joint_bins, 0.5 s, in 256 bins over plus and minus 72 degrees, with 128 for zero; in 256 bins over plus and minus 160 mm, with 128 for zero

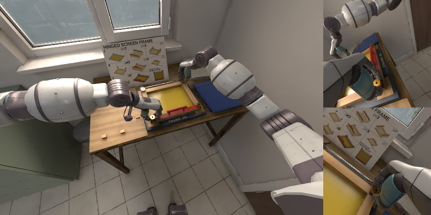R joints 63 40 -39 92 46 -67 14, 820 -253 82, -1 1 -100, 95 30 -1, 19, tips 21 36 153, 34 77 154, 10 74 155. L joints 95 46 -96 122 64 -44 8, 538 -7 80, 1 0 -100, -30 95 -1, 19, tips 22 -36 153, 34 -75 155, 9 -77 154. Torso joints 486. Base. Head -8 54. Camera 185 -10 641, 59 -8 -80, -13 -99 0

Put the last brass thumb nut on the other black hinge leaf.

126 116 130 132 85 97 191 38 127 127 128 128 129 128 128 129 129 125 120 137 109 185 106 31 62 128 134 128 128 121 127 128 121 128 129 128 128 128 128 128
